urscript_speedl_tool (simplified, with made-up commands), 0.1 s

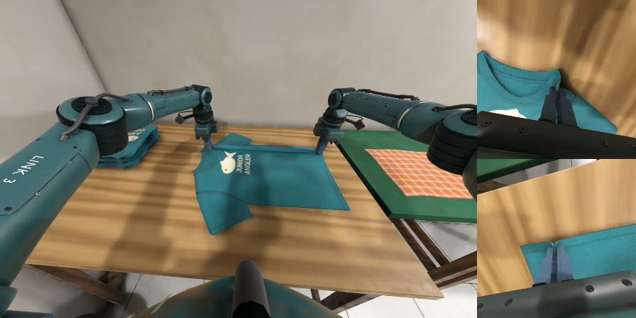R 321 374 511, 0 100 5, -6 5 -100, 5. L -122 373 538, 1 100 6, 7 -6 100, 5. Base. Head 3 39. Camera 1183, 0 63 78, 100 0 0

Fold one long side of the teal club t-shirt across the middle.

right: speedl(in_tool([-0.007, -0.014, -0.063, 0.20, -0.02, 0.00]), a=5)
right: rq_move(255)
left: speedl(in_tool([0.009, 0.014, -0.070, -0.20, -0.02, -0.04]), a=5)
left: rq_move(239)
set_base([0.000, 0.000, 0.00])
set_head([0.00, 0.00])
